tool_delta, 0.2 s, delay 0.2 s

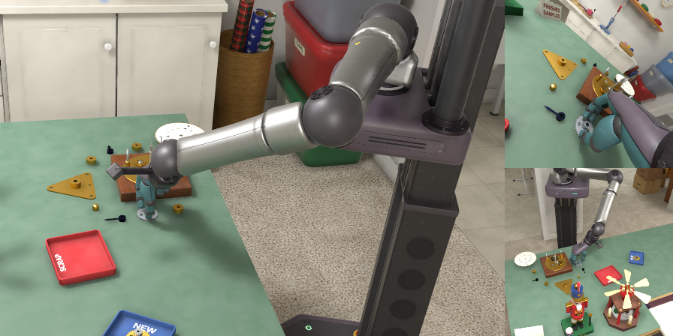R -127 958 1306, -3 100 5, -30 -6 95, 24, tips 14 27 124, 24 66 125, 7 66 125, -10 41 58, -22 40 54. Base. Camera 977, 6 54 84, 99 -11 0

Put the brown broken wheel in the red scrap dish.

R499504478500500501501t501500500i500501500m500500500r500500505l501499505
